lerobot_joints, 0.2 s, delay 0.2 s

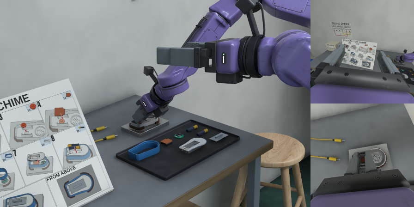R joints 112 18 32 84 49 63 100, 667 -262 45, 57 -42 -71, -59 -81 1, 20. L joints 133 111 77 137 77 40 -9, 473 325 425, 92 -39 -8, -40 -90 -17, 94. Torso joints 714. Base. Camera 375 1195 684, 15 -91 -37, -99 -15 -4
{"right_j1.pos": 111.6, "right_j2.pos": 18.2, "right_j3.pos": 32.4, "right_j4.pos": 84.4, "right_j5.pos": 48.9, "right_j6.pos": 62.5, "right_j7.pos": 100.2, "right_grip.pos": 21, "left_j1.pos": 133.4, "left_j2.pos": 111.0, "left_j3.pos": 76.9, "left_j4.pos": 136.9, "left_j5.pos": 77.4, "left_j6.pos": 40.5, "left_j7.pos": -8.6, "left_grip.pos": 100, "t1.pos": 714.2, "forward.pos": 0.0, "left.pos": 0.0, "turn_left.pos": 0.0}

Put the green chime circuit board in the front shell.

{"right_j1.pos": 116.4, "right_j2.pos": 18.7, "right_j3.pos": 35.1, "right_j4.pos": 90.9, "right_j5.pos": 53.8, "right_j6.pos": 66.3, "right_j7.pos": 97.6, "right_grip.pos": 38, "left_j1.pos": 133.4, "left_j2.pos": 111.0, "left_j3.pos": 76.9, "left_j4.pos": 136.8, "left_j5.pos": 77.4, "left_j6.pos": 40.4, "left_j7.pos": -8.7, "left_grip.pos": 100, "t1.pos": 714.3, "forward.pos": 0.2, "left.pos": 0.0, "turn_left.pos": 0.0}
